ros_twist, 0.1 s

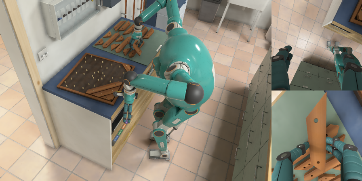R 335 -394 70, 3 2 -100, 82 58 4, 38, tips 0 -26 145, 12 29 146, -12 29 146. L 301 414 225, 0 -1 -100, 0 -100 1, 126, tips 0 75 145, 12 -74 147, -12 -74 147. Base. Camera 238 1226 1209, 3 -70 -71, -99 -10 6

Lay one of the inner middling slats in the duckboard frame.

right_twist: {linear: {x: 0.123, y: 0.240, z: 0.001}, angular: {x: -0.02, y: -0.05, z: 0.86}}
right_gripper: {position: 0.024}
right_thumb: {thumb_x: 0.000, thumb_y: 0.000, thumb_z: 0.000}
right_index: {index_x: 0.000, index_y: 0.000, index_z: 0.000}
right_middle: {middle_x: 0.000, middle_y: 0.000, middle_z: 0.000}
left_twist: {linear: {x: 0.000, y: 0.000, z: 0.000}, angular: {x: 0.00, y: 0.00, z: 0.00}}
left_gripper: {position: 0.126}
left_thumb: {thumb_x: 0.000, thumb_y: 0.000, thumb_z: 0.000}
left_index: {index_x: 0.000, index_y: 0.000, index_z: 0.000}
left_middle: {middle_x: 0.000, middle_y: 0.000, middle_z: 0.000}
cmd_vel: {linear: {x: 0.000, y: 0.000}, angular: {z: 0.00}}
